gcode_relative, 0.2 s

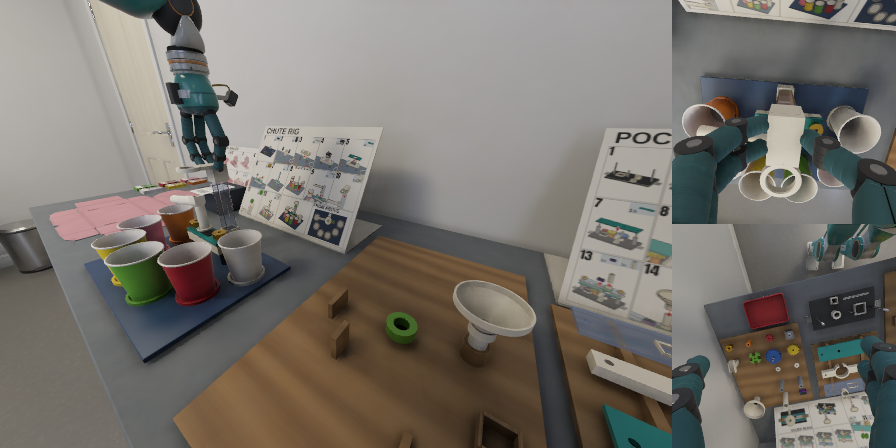R 285 -332 370, 0 0 -100, 0 100 0, 126, tips 0 -75 146, 12 74 147, -12 74 147. L 316 572 202, 2 0 -100, 19 -98 0, 25, tips 0 22 145, 12 -20 147, -12 -21 146. Base. Head 46 24. Camera 173 66 272, 64 66 -41, 72 -70 0

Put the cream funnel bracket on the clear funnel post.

T2 G91 G1 X0.1 Y0.1 Z-4.9 A0.0 B0.0 C0.0 S10.1
